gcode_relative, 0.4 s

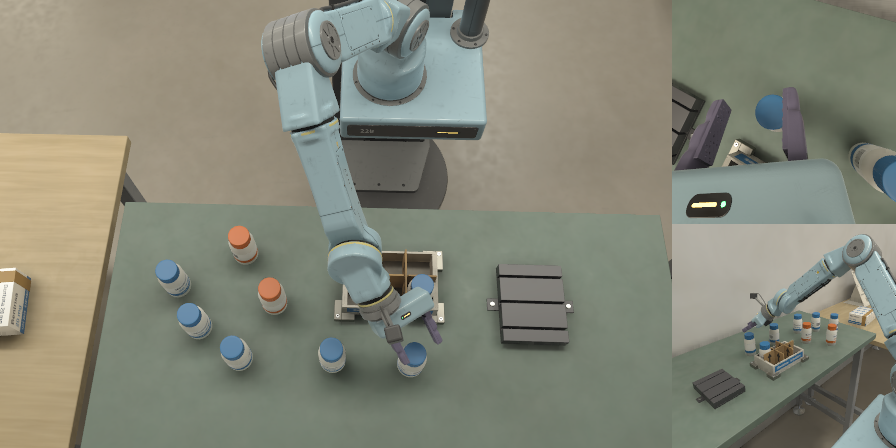R 723 22 138, 68 46 -57, 55 -83 -1, 54. Camera 941 -65 1194, -39 -3 -92, -4 100 -2

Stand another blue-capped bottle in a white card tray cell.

G91 G1 X0.0 Y0.1 Z-4.3 A0.0 B-0.2 C0.0 S53.9
